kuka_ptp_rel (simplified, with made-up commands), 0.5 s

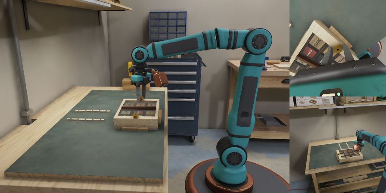R joints 2 -10 111 0 79 -147, 549 -16 84, 0 0 -100, -57 -82 0, 33. Base. Camera 443 1218 466, 7 -95 -29, -100 -7 -1

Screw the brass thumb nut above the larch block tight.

PTP_REL {A1 0.08, A2 0.08, A3 -0.06, A4 0.07, A5 0.22, A6 45.62}
GRIP(16.8)
